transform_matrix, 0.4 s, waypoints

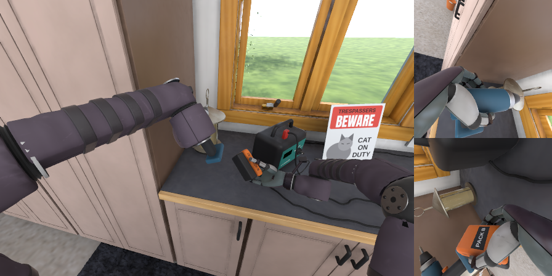R 615 -15 149, 2 92 39, 54 32 -78, 68, tips 15 0 140, 20 83 140, 3 83 140, -13 82 136, -28 81 121. L 569 174 315, 90 -23 -36, -5 -89 45, 46, tips 14 -11 140, 20 -74 141, 3 -71 141, -13 -65 135, -27 -67 121. Camera 61 21 605, 82 20 -54, 24 -97 0
right matrix: 0.844 0.535 0.016 0.615 -0.221 0.320 0.921 -0.015 0.488 -0.782 0.389 0.149; gripper: 0.068; thumb: 0.015 0.000 0.140; index: 0.020 0.083 0.140; middle: 0.003 0.083 0.140; ring: -0.013 0.082 0.136; little: -0.028 0.081 0.121
left matrix: 0.428 -0.046 0.902 0.569 0.387 -0.893 -0.229 0.174 0.817 0.447 -0.365 0.315; gripper: 0.046; thumb: 0.014 -0.011 0.140; index: 0.020 -0.074 0.141; middle: 0.003 -0.071 0.141; ring: -0.013 -0.065 0.135; little: -0.027 -0.067 0.121

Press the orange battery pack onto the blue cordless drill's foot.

right matrix: 0.923 0.243 0.297 0.614 -0.383 0.536 0.752 0.001 0.024 -0.808 0.588 0.162; gripper: 0.053; thumb: 0.017 0.036 0.136; index: 0.020 0.061 0.137; middle: 0.004 0.073 0.139; ring: -0.012 0.077 0.135; little: -0.028 0.080 0.121
left matrix: 0.402 0.013 0.916 0.560 0.494 -0.845 -0.205 0.172 0.771 0.535 -0.346 0.340; gripper: 0.032; thumb: 0.020 -0.045 0.132; index: 0.020 -0.052 0.135; middle: 0.004 -0.058 0.136; ring: -0.013 -0.062 0.134
